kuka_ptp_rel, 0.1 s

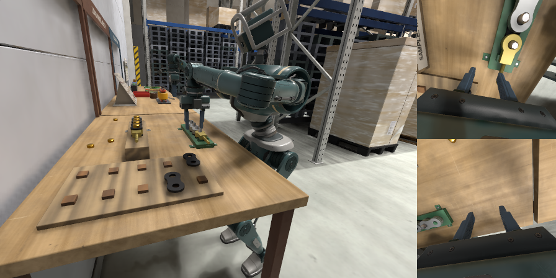R joints 131 96 -104 116 -81 115 34, 301 -451 164, 1 1 -100, -19 -98 -1, 55. L joints 93 27 -83 112 -84 97 -13, 377 55 98, 0 -1 -100, -99 14 0, 48. Torso joints 325. Base. Camera 674 741 307, -44 -83 -33, -89 46 4

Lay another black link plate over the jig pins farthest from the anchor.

L: PTP_REL {A1 -0.31, A2 3.33, A3 0.20, A4 -0.40, A5 -0.32, A6 0.30, A7 -3.76}
